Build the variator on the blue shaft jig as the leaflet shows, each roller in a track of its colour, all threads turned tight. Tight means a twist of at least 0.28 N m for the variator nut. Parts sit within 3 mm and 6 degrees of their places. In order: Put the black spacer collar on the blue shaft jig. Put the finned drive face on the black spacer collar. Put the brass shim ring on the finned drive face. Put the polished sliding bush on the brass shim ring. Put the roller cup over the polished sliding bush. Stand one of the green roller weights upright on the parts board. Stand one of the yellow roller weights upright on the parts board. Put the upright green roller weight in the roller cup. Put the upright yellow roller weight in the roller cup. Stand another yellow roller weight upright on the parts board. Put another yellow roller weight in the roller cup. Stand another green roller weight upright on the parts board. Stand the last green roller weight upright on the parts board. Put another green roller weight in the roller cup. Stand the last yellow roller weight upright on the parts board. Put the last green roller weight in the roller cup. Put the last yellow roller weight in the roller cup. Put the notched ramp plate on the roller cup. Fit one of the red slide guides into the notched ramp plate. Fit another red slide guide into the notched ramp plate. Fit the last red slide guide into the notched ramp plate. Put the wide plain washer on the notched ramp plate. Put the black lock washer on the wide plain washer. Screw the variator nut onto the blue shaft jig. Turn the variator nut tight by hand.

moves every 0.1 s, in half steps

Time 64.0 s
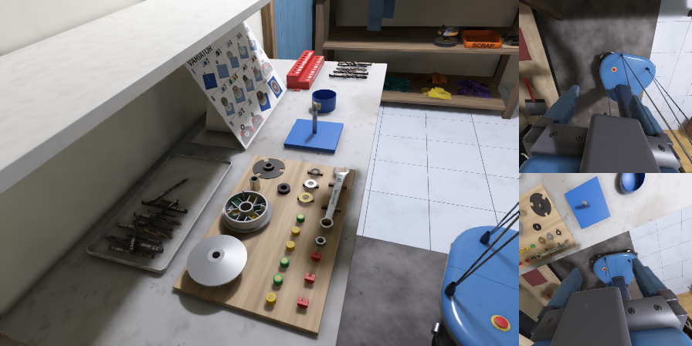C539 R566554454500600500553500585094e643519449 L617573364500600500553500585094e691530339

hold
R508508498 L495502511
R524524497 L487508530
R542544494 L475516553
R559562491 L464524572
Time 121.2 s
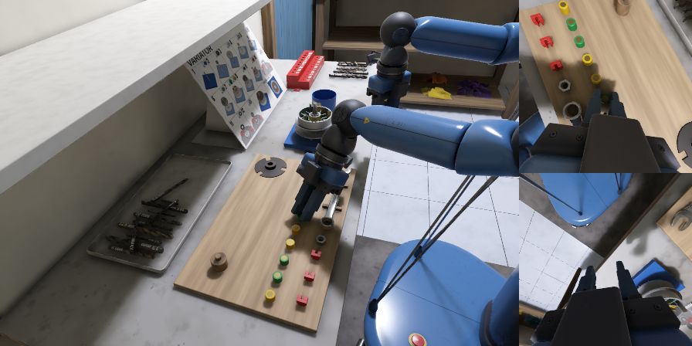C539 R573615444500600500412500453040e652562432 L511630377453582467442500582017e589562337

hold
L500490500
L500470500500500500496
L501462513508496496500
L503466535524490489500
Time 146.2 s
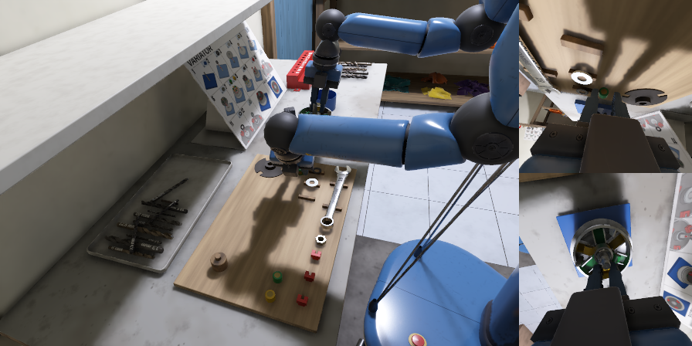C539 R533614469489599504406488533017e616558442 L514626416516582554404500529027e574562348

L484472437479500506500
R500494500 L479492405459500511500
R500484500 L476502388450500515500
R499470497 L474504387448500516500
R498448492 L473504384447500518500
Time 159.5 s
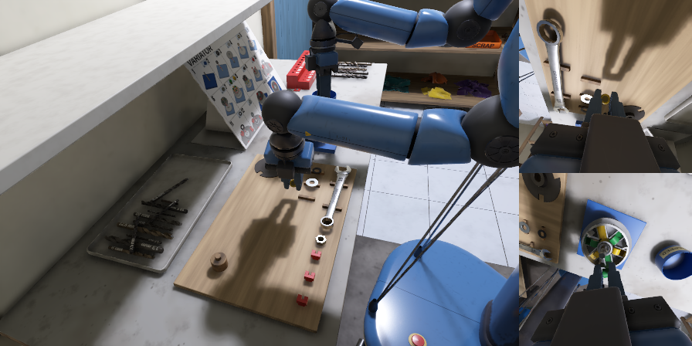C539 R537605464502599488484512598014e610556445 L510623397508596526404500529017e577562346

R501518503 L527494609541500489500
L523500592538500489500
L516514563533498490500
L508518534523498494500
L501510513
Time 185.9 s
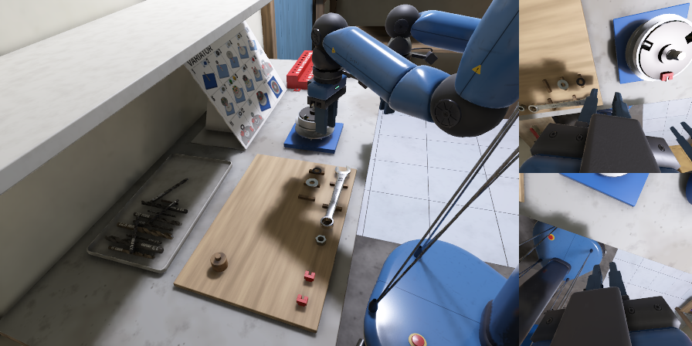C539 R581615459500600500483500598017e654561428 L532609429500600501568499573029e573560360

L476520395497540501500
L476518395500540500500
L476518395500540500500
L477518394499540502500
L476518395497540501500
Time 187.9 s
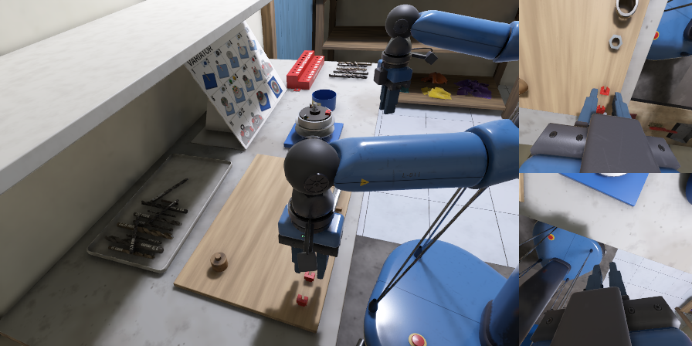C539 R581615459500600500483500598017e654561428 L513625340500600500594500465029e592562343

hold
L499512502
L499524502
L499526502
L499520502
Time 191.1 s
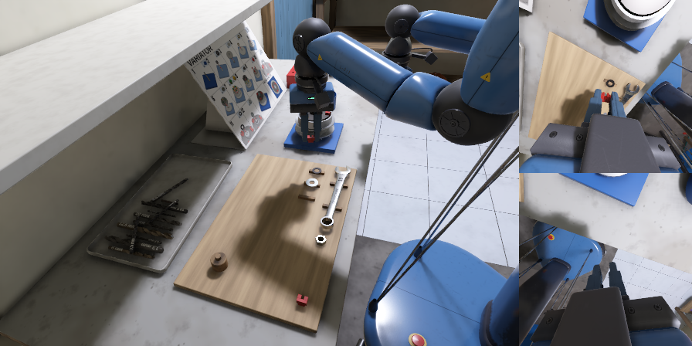C539 R581615459500600500483500598017e654561428 L523607423500600499600500494017e571560360

L513472607500488500500
L514470605501488498500
L514470605503490499500
L514472605502490501500
L514474605500488500500
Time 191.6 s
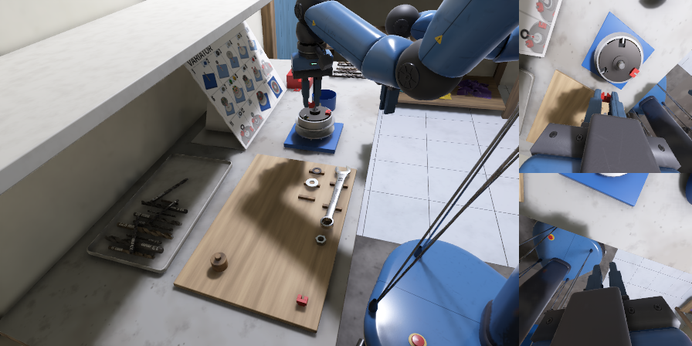C539 R581615459500600500483500598017e654561428 L526599452500600499600500505017e563551382

L513492600500486500500
L510526586503486499500
L508550560503488499500
L503556528502490501500
L501542506
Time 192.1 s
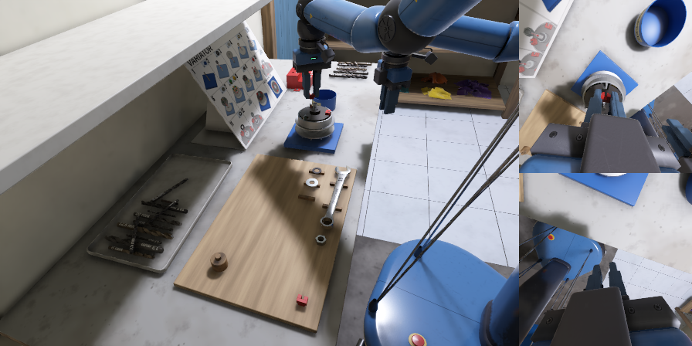C539 R581615459500600500483500598017e654561428 L529606472500600499599500517017e560539399

L499520497
hold
hold
hold
L500504500
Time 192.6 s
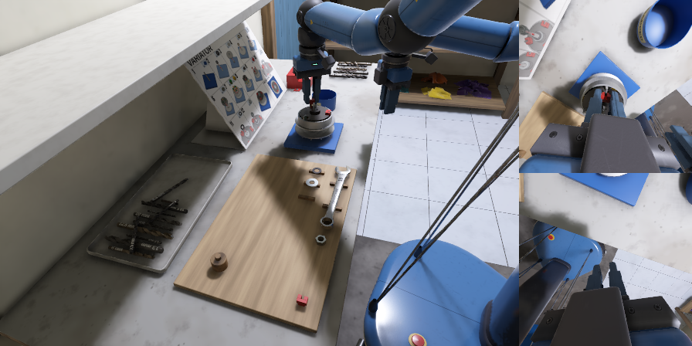C539 R581615459500600500483500598017e654561428 L529609471500600500599500517017e560539398

L501506503500498500500
L501506503
L500506500
L499508502
L498510503
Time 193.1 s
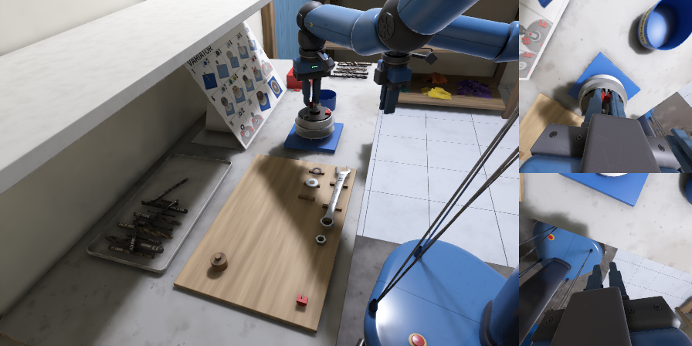C539 R581615459500600500483500598017e654561428 L529611472500600500598500518017e560538399

L498506503
L499504502
L502502501
hold
L500502500
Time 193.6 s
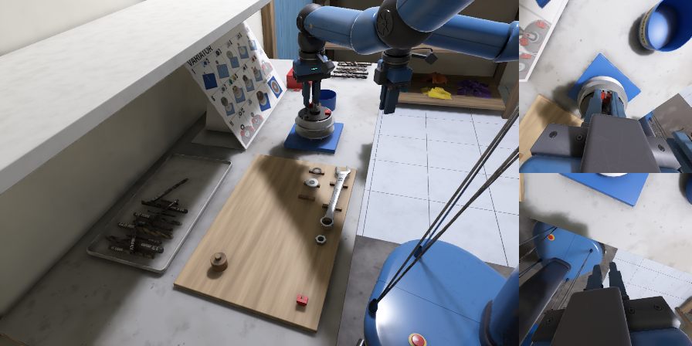C539 R581615459500600500483500598017e654561428 L529612472500600500598500518017e560538400

L497502501
hold
L500500500
L501504498
hold
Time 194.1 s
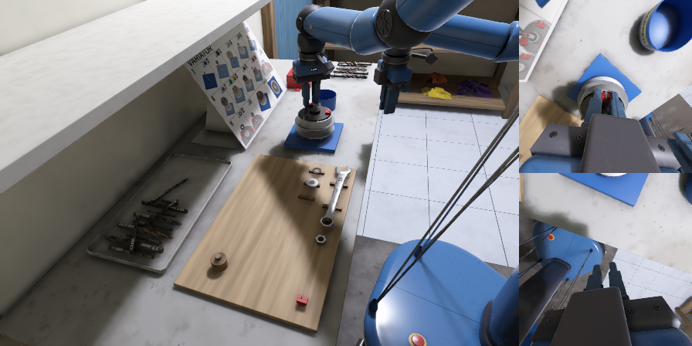C539 R581615459500600500483500598017e654561428 L529612472500600500598500518017e559538400

L500504500
hold
hold
hold
L500500500500500500512
hold
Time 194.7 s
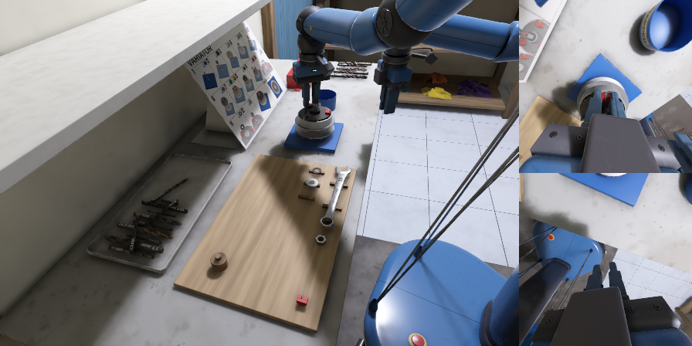C539 R581615459500600500483500598017e654561428 L529613472500600500598500518017e559538400

hold
hold
hold
hold
L500486500
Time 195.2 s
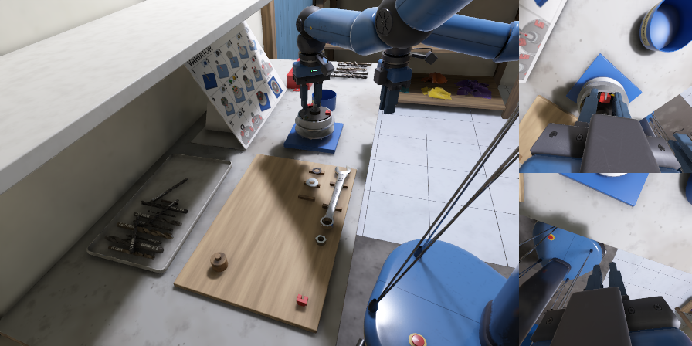C539 R581615459500600500483500598017e654561428 L529613472500600500598500518029e559537400

L501466498
L499450487
L495440468500504500500
L491454441498506499500
L489486416498510499500
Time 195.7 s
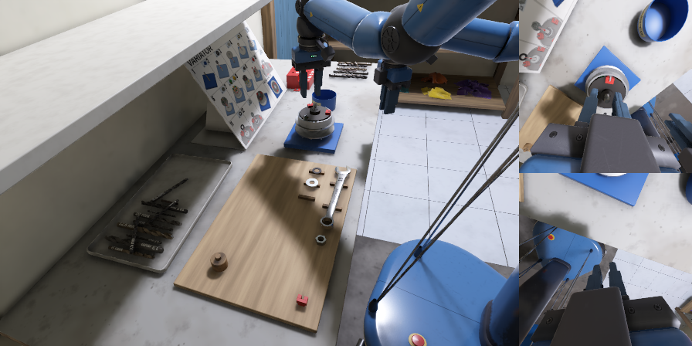C539 R581615459500600500483500598017e654561428 L528601466500600500599500516029e561544393

L485510399500512500500
L484518394500512500500
L486520395498510499500
L485520396498510499500
L484520398500512500500
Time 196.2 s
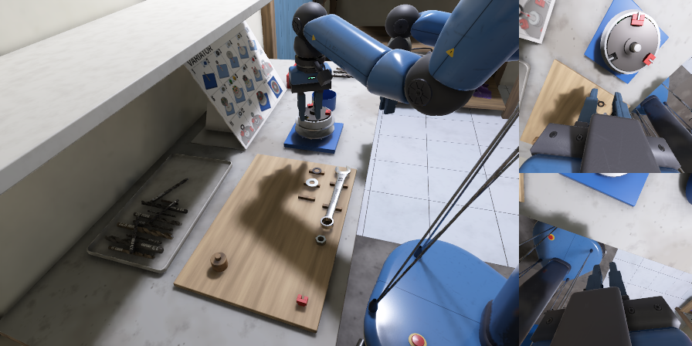C539 R581615459500600500483500598017e654561428 L524605437500600500600500505029e566556370

L486520397500512500500
L486520397497512501500
L485518396497512501500
L485518396500510500500
L485518399500510500500
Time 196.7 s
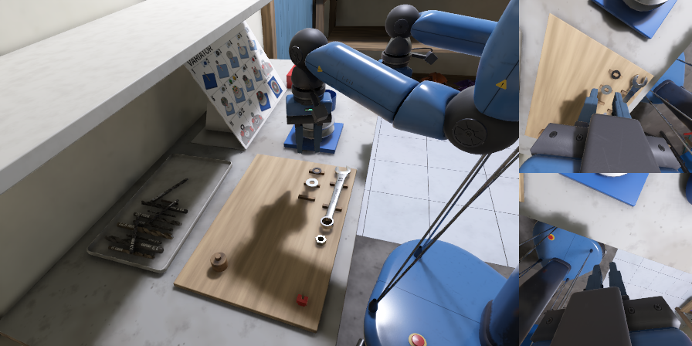C539 R581615459500600500483500598017e654561428 L520610409500600501600500494029e575561352

L485518399499512502500
L484518398497512501500
L484518398498510499500
L485520399500510500500
L485520399499512502500
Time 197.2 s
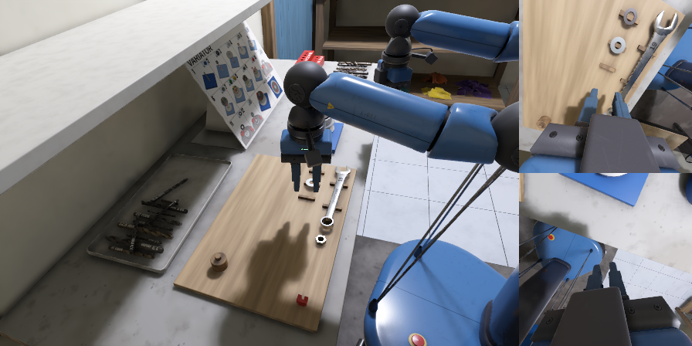C539 R581615459500600500483500598017e654561428 L516615381501600501599499483029e585562342

L484518398499512502500
L485518396499510502500
L485518396497510501500
L482518397497512501500
L482518397497512501500
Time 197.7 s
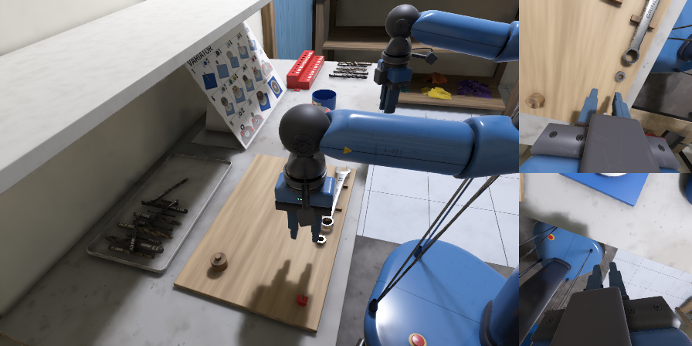C539 R581615459500600500483500598017e654561428 L512620353500600500596500472029e591562342

L484518401500510500500
L484518405500510500500
L486514424497508501500
L490508453497506501500
L495504475
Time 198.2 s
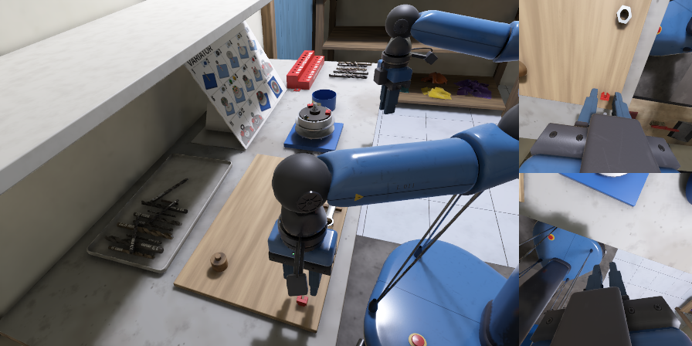C539 R581615459500600500483500598017e654561428 L508624331500600501593500464029e587562343

L495502482
L497500486
hold
hold
hold
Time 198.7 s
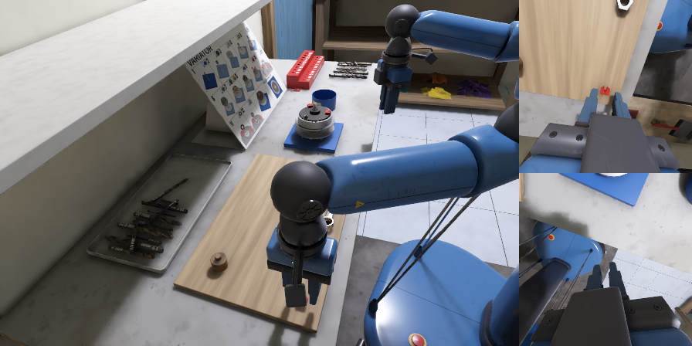C539 R581615459500600500483500598017e654561428 L508625328500600500593500464029e586562343

L499512502500504500500
L499526502500506500500
L498526499
L500520500
L500512500
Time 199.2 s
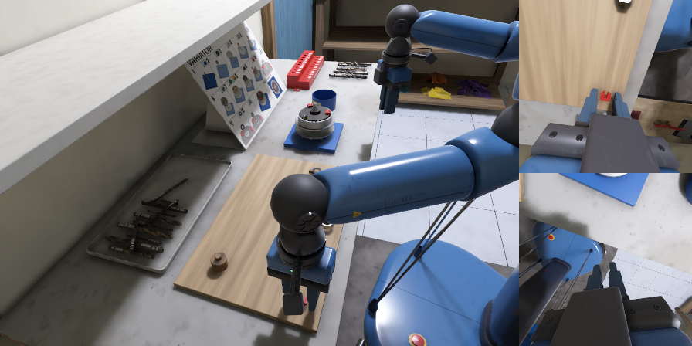C539 R581615459500600500483500598017e654561428 L508630328500600500592500462029e586562343

hold
hold
hold
L500500500500500500482
hold
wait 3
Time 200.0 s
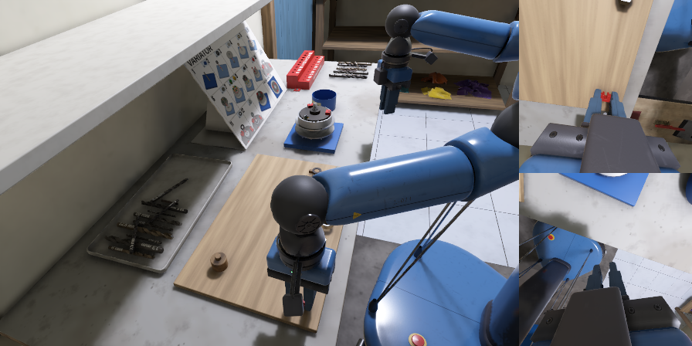C539 R581615459500600500483500598017e654561428 L508630328500600500592500462018e585562343

hold
L502492511500494500493
L505480532500482500500
L508474560500466500500
L511476589500450500500
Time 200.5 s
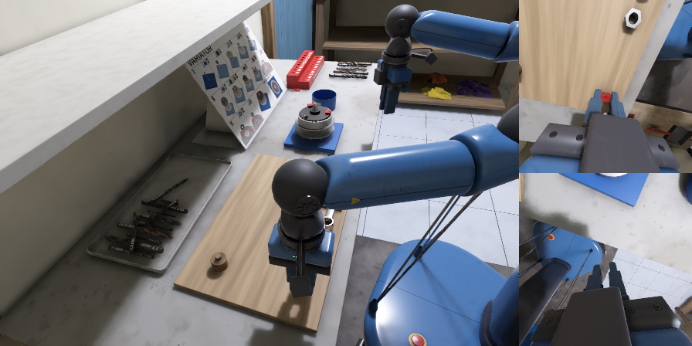C539 R581615459500600500483500598017e654561428 L509627335500600500597500475017e588562343

L514480603500440500500
L515482608502438501500
L515482608502438501500
L515480608503436499500
L512480609503436499500
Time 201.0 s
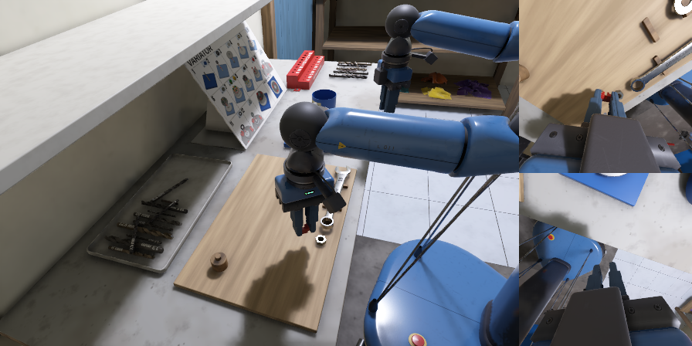C539 R581615459500600500483500598017e654561428 L512622364500600499595501533017e589562341

L512480609503438499500
L515480608501438498500
L512480609501436498500
L512480609503436499500
L514480610502438501500
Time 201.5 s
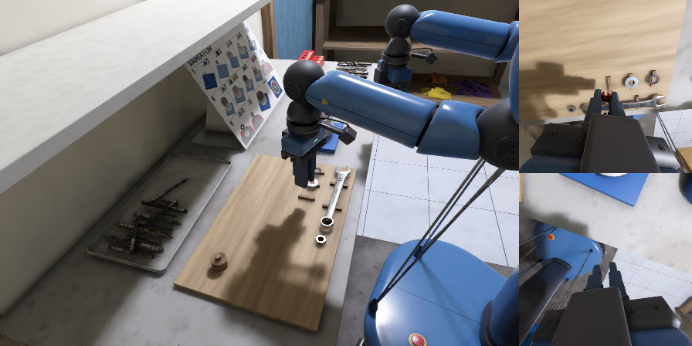C539 R581615459500600500483500598017e654561428 L516616394500600500560500580017e580562346

L515480608500438500500
L513480607501436498500
L512480609503436499500
L512480609503438499500
L512480609500438500500
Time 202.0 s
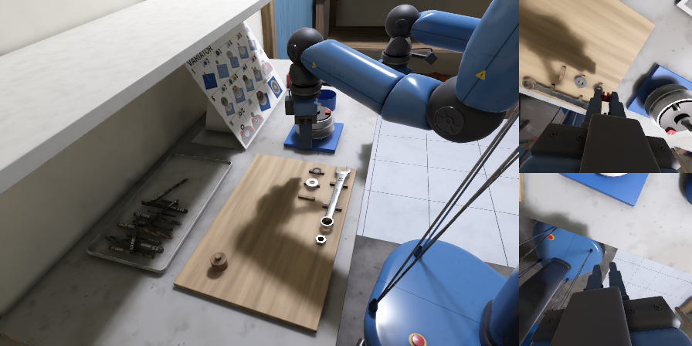C539 R581615459500600500483500598017e654561428 L520611424500600500505500600017e569559361

L512478609500436500500
L515478608502436501500
L514480605503438499500
L511490591503442499500
L509508566502448501500
